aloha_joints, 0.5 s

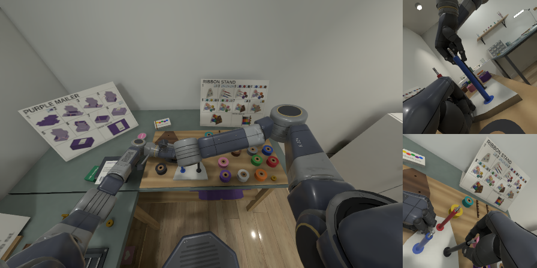R joints 15 83 -98 108 49 -104 119, 433 -48 136, 1 -1 -100, 89 -46 1, 1, tips 14 36 124, 16 58 125, 6 45 62, -10 43 56, -22 42 51. L joints 19 46 -52 36 114 -91 -109, 486 25 27, -16 -63 -76, 20 73 -65, 0, tips 21 -44 80, 17 -51 125, 6 -44 75, -10 -40 66, -23 -38 59. Torso joints 582. Base. Camera 110 -11 643, 67 -10 -73, -15 -99 0
[0.337, 0.810, -0.912, 0.620, 1.981, -1.596, -1.902, 0.00, 0.021, -0.044, 0.080, 0.017, -0.051, 0.125, 0.006, -0.044, 0.075, -0.010, -0.040, 0.066, -0.023, -0.038, 0.059, 0.256, 1.456, -1.718, 1.877, 0.855, -1.807, 2.081, 0.01, 0.014, 0.036, 0.124, 0.016, 0.058, 0.125, 0.006, 0.045, 0.062, -0.010, 0.043, 0.056, -0.022, 0.042, 0.051, 0.582, 0.000, 0.000, 0.000]

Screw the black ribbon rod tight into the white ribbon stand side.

[0.332, 0.805, -0.917, 0.614, 1.969, -1.587, -1.904, 0.00, 0.021, -0.044, 0.080, 0.018, -0.046, 0.123, 0.006, -0.044, 0.075, -0.010, -0.041, 0.066, -0.023, -0.038, 0.059, 0.626, 1.598, -1.822, 2.030, 0.869, -1.022, 1.193, 0.06, 0.014, 0.032, 0.124, 0.015, 0.062, 0.125, 0.006, 0.045, 0.062, -0.010, 0.043, 0.056, -0.021, 0.041, 0.051, 0.578, 0.000, 0.000, 0.000]
